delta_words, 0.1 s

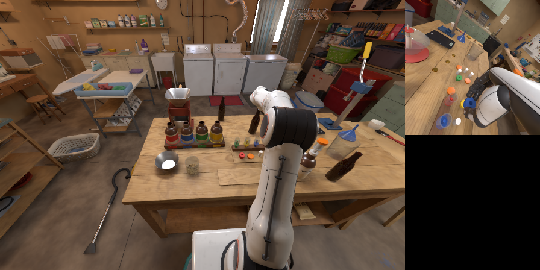R 430 565 640, 0 100 1, 99 0 -17, 26, tips 22 42 176, 34 88 177, 9 91 177, -14 60 80, -31 60 72. Base. Camera 748, 0 66 75, 100 0 0

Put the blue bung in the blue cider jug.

R left 53 up 11 away 10 tipnear 1 ccw 5 tipleft 1 close 15t502534488i497485495m499483493r500502499l501499500
